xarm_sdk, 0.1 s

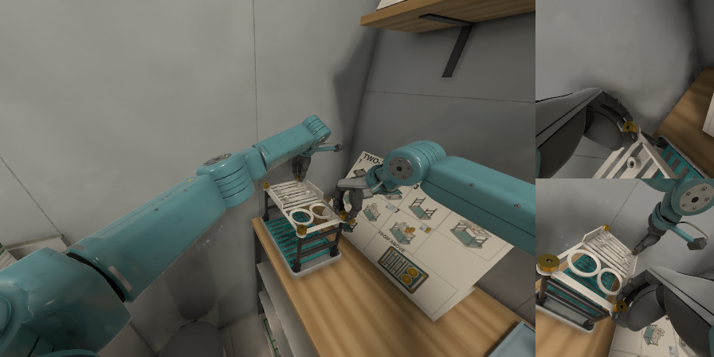R 620 87 185, -1 1 -100, 66 75 0, 17, tips 15 29 124, 24 61 126, 6 62 125. L 747 279 186, 0 1 -100, -71 -71 0, 17, tips 16 -31 124, 24 -64 125, 6 -64 125. Base. Head 34 29. Camera 186 50 508, 73 48 -49, 55 -83 0
right.set_servo_cartesian([620.0, 87.2, 185.1, 179.9, -0.5, 138.5])
right.set_gripper_position(154)
right.move_thumb(14.7, 29.1, 124.1)
right.move_index(23.9, 61.1, 125.6)
right.move_middle(6.1, 61.9, 125.2)
left.set_servo_cartesian([746.7, 279.0, 185.8, -179.9, 0.3, -45.2])
left.set_gripper_position(155)
left.move_thumb(15.6, -31.3, 124.4)
left.move_index(23.7, -63.8, 125.3)
left.move_middle(6.1, -63.8, 125.3)
base.move(0.0, 0.0, 0.0)
head.move(33.7, 29.3)

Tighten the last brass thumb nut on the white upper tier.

right.set_servo_cartesian([620.3, 87.2, 185.4, 180.0, -0.5, 121.8])
right.set_gripper_position(21)
right.move_thumb(15.8, 41.9, 121.1)
right.move_index(22.2, 52.7, 122.9)
right.move_middle(5.9, 55.1, 122.6)
left.set_servo_cartesian([747.8, 279.6, 185.9, -179.9, 0.4, -61.8])
left.set_gripper_position(22)
left.move_thumb(16.5, -47.1, 119.5)
left.move_index(22.6, -57.8, 123.1)
left.move_middle(6.1, -55.8, 122.3)
base.move(0.1, 0.2, 0.0)
